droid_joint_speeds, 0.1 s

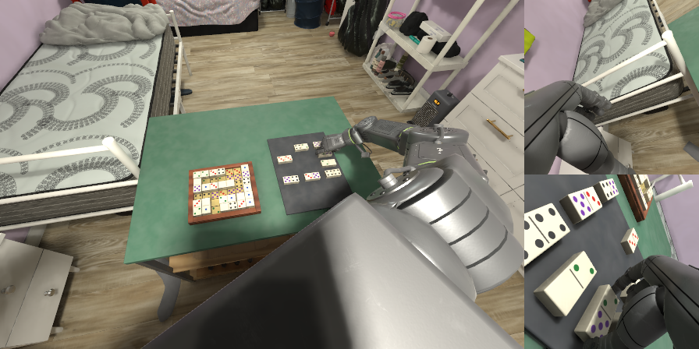R joints 17 67 -47 47 147 -51 -137, 408 -568 751, 34 -16 -93, 43 90 0, 37, tips 13 5 104, 13 73 105, 6 37 59, -8 34 52, -17 33 48. L joints -55 89 75 125 80 -76 36, 434 364 1135, 0 0 -100, -100 0 0, 81, tips 13 10 103, 18 -89 104, 3 -90 105, -11 -90 102, -24 -88 86. Torso joints 760. Base. Head -35 57. Camera 110 -41 1417, 45 -31 -84, -57 -82 0

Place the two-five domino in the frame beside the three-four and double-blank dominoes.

[-0.61, 0.27, 0.66, 0.92, -0.38, 0.44, 0.59, 0.73, 0.000, 0.000, 0.000, 0.000, 0.000, 0.000, 0.000, 0.000, -0.016, 0.000, 0.000, 0.000, 0.000, 0.000, 0.000, 0.00, 0.01, 0.00, -0.01, 0.01, 0.00, 0.00, 0.00, 0.000, 0.000, 0.000, 0.000, 0.000, 0.000, 0.000, 0.000, 0.000, 0.000, 0.000, 0.000, 0.000, 0.000, 0.000, -0.003, 0.000, 0.000, 0.00, 0.00, 0.00]
